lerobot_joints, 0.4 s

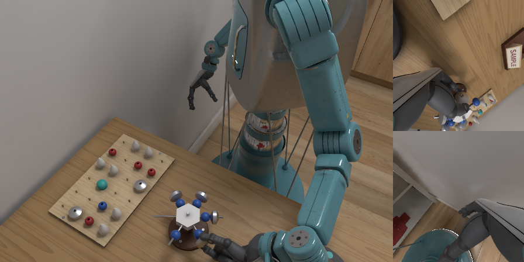R joints -19 26 -16 72 82 -28 4, 195 -227 562, -16 77 -61, 78 -28 -56, 96, tips 15 -12 123, 21 106 124, 4 106 125. L joints -19 15 60 92 84 -85 93, 277 504 834, 88 -48 3, -4 -1 100, 16, tips 15 -25 124, 15 -68 125, 7 -44 66. Torso joints 317. Base. Camera 333 858 1598, -7 -67 -74, -99 10 0
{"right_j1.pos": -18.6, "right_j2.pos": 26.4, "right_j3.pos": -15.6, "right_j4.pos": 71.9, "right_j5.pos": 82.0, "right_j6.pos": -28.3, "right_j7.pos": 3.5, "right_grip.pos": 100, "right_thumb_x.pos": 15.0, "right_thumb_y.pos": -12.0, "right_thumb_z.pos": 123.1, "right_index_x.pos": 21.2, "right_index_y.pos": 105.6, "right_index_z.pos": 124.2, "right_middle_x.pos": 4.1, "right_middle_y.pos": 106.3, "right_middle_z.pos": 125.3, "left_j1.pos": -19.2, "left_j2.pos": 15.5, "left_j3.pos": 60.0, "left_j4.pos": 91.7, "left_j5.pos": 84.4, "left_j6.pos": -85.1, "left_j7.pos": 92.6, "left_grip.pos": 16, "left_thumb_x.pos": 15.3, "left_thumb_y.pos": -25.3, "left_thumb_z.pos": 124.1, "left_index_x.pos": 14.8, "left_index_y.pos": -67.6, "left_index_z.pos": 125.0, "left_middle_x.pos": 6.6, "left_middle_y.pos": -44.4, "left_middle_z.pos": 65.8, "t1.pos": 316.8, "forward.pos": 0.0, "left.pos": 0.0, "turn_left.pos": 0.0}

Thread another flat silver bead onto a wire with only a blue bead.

{"right_j1.pos": -18.6, "right_j2.pos": 26.4, "right_j3.pos": -15.5, "right_j4.pos": 71.9, "right_j5.pos": 82.0, "right_j6.pos": -28.3, "right_j7.pos": 3.5, "right_grip.pos": 100, "right_thumb_x.pos": 15.0, "right_thumb_y.pos": -12.0, "right_thumb_z.pos": 123.1, "right_index_x.pos": 21.2, "right_index_y.pos": 105.6, "right_index_z.pos": 124.3, "right_middle_x.pos": 4.0, "right_middle_y.pos": 106.3, "right_middle_z.pos": 125.3, "left_j1.pos": -19.3, "left_j2.pos": 14.4, "left_j3.pos": 59.4, "left_j4.pos": 93.4, "left_j5.pos": 83.8, "left_j6.pos": -84.6, "left_j7.pos": 93.4, "left_grip.pos": 1, "left_thumb_x.pos": 15.4, "left_thumb_y.pos": -30.2, "left_thumb_z.pos": 123.1, "left_index_x.pos": 15.4, "left_index_y.pos": -62.7, "left_index_z.pos": 124.0, "left_middle_x.pos": 6.5, "left_middle_y.pos": -44.5, "left_middle_z.pos": 66.1, "t1.pos": 316.8, "forward.pos": -0.1, "left.pos": 0.0, "turn_left.pos": 0.0}
